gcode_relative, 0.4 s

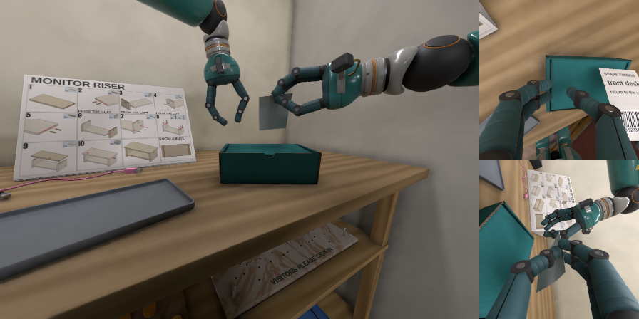R 570 -115 193, 53 84 -12, 23 -1 97, 0, tips 0 -5 145, 12 6 146, -12 7 146. L 628 1 147, 0 -17 -98, -7 -98 17, 21, tips 0 20 145, 12 -19 147, -12 -19 146. Base. Head -3 13. Camera 188 -4 136, 97 -5 -23, -5 -100 0

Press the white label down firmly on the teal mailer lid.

T1 G91 G1 X-4.0 Y-1.4 Z-32.3 A2.5 B0.3 C3.5 S0.0
T2 G91 G1 X2.4 Y-27.6 Z-5.5 A0.0 B0.0 C0.5 S21.8
